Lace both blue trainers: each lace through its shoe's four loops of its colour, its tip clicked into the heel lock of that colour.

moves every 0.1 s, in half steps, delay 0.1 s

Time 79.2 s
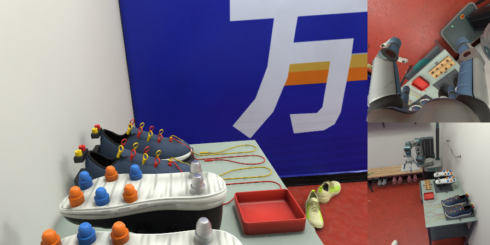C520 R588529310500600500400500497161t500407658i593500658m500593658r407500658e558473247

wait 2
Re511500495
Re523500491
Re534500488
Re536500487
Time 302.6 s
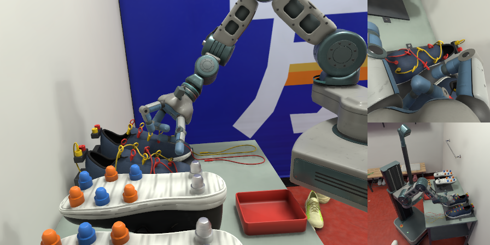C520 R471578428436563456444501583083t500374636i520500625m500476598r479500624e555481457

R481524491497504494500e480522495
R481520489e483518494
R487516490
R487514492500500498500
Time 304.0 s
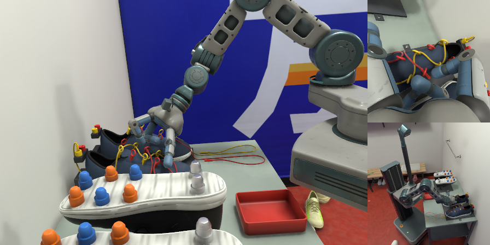C520 R465585425438565456445504584083t500374636i520500625m500476598r480500625e547487455

Ri495500502r505500502
Ri495500501r505500502
Ri495500501r505500501
Ri494500499r506500500
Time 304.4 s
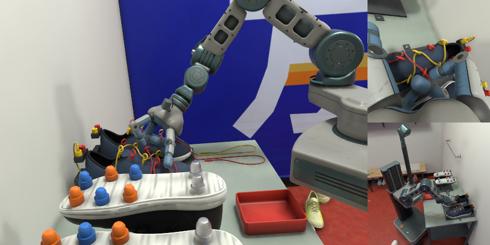C520 R465585425438565456445504584083t500374636i513500628m500476598r486500628e547487455

Ri494500498r506500499
Ri493500498r506500498
Ri493500497r507500497
Rr507500496
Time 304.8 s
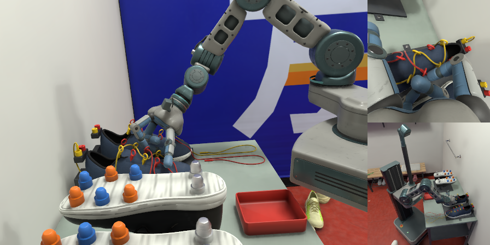C520 R465585425438565456445504584083t500374636i508500628m500476598r492500628e547487455

Ri493500495
hold
hold
hold
hold
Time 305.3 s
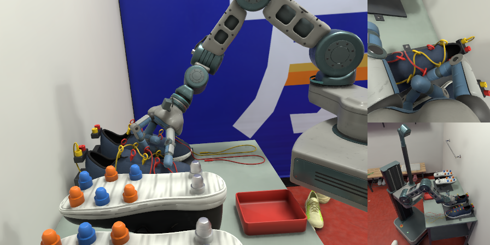C520 R465585425438565456445505584083t500374636i508500630m500476598r492500630e547486455

R498500502
R497498506
R494496513
R491492519
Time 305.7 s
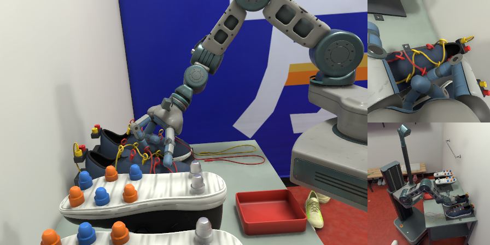C520 R464584426438565456445505584083t500374636i507500630m500476598r492500630e547487455

R495482524
R505472527502502500500
R522454531508504497500
R542438530515504492500
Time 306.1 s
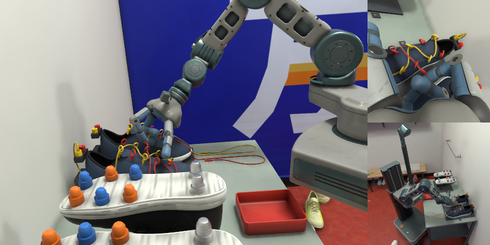C520 R464580431438565457446504584083t500374636i507500630m500476598r492500630e549485457

R558426532522506489500
R569420531526508487500
R572416532526510485500
R572414532526512483500
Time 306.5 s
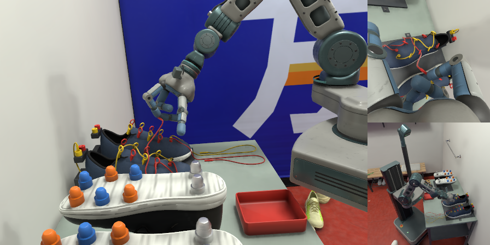C520 R477564438441576472450493586083t500374636i507500630m500476598r492500630e566471452

R572414532526512483500
R572414532526512483500
R572414532526514483500
R572416532526514483500
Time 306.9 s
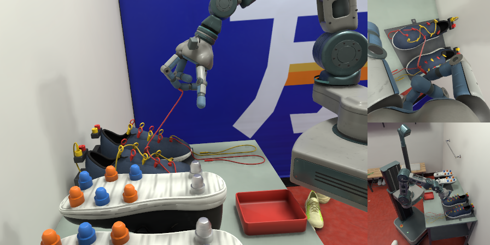C520 R493546446448585492456482588083t500374636i507500630m500476598r492500630e589462444

R572416532524514483500
R570418531525516481500
R567430527523516481500
R560454518516512482500
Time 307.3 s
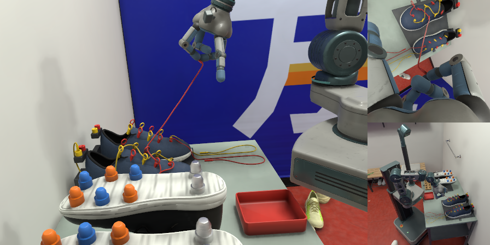C520 R508529454458590513463470588083t500374636i507500630m500476598r492500630e606461442

R548506502507508481500
R534556488497504479500
R521594477491500479500
R518612470486498480500
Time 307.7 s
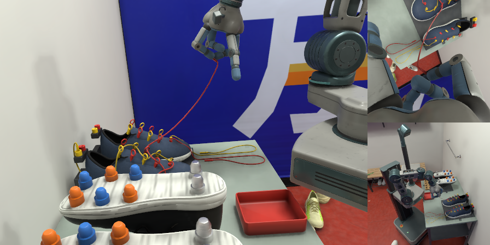C520 R518533454471594517463473589083t500374636i507500630m500476598r492500630e608462443

R518618468484496482500
R518618468482494482500
R516620468482494482500
R517620466484494482500
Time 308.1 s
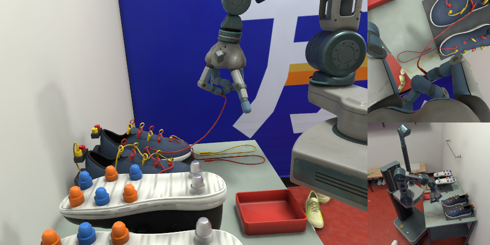C520 R522558447485599506457488590083t500374636i507500630m500476598r492500630e598461442

R517620466484494482500e406518506
R516618468484492482500e400530509
R516612472486492482500
R511604477488494484500
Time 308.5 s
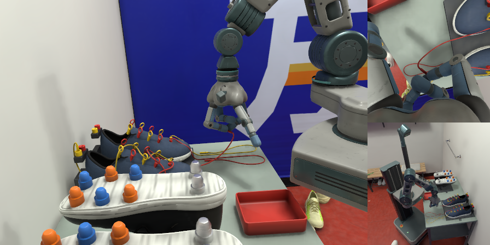C520 R526584439499600495453504588083t500374636i507500630m500476598r492500630e578464443

R504590488491496491500
R500574500495498495500
R499560506
R495550507
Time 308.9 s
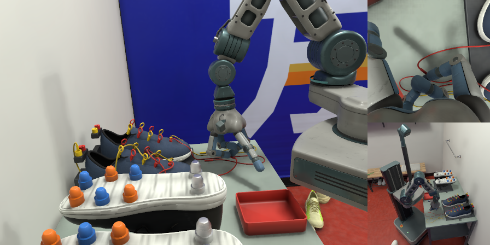C520 R527602437507599490451512586083t500374636i507500630m500476598r492500630e559473444

R495536507
R497524506
hold
R500502502
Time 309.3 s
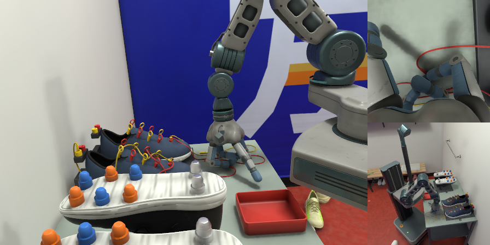C520 R526610439507599490451512586083t500374636i507500630m500476598r492500630e552479445

hold
hold
Ri501500500r495500506
Ri499500500r493500501
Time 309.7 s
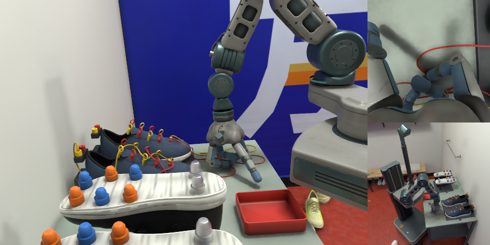C520 R526610439506599490451512586083t500374636i507500630m500476598r492500630e552479445

Ri500500499
Ri499500500r489500507
Ri501500500r490500507
Ri500500501r489500507
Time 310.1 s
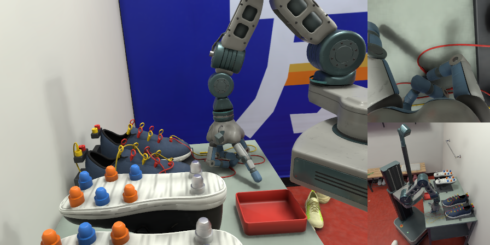C520 R526609439506599490451512586083t500374636i507500630m500476598r484500634e552479445

Rr489500506
Rr489500506
Rr489500506
Ri500500499r489500506
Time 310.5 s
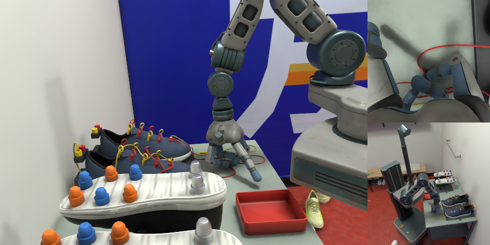C520 R526609439506599490451512586083t500374636i507500630m500476598r479500636e552479445

Rr489500506
Rr489500506
Rr489500506
R504500501r489500506
R504494501r489500505
R502484500498506500500r488500505
